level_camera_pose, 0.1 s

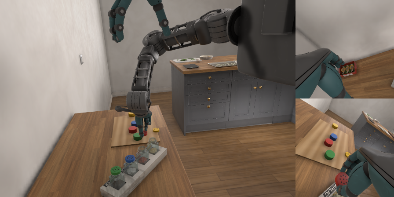R -51 459 810, 0 100 1, 16 -1 99, 31, tips 15 23 124, 24 69 125, 6 69 126, -10 43 55. L -12 17 448, 0 100 0, 90 0 44, 96, tips 15 12 123, 21 -106 124, 4 -106 125, -13 -107 122. Base. Camera 591, -2 35 94, 100 6 0
R487615453500600501516499599031t500500500i500500500m500500500r500500500 L497504362500600500590500544096t500500500i500500500m500500500r500500500 B500500500

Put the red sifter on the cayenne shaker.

R486615440501600501516499599017t501513497i500495499m500495498
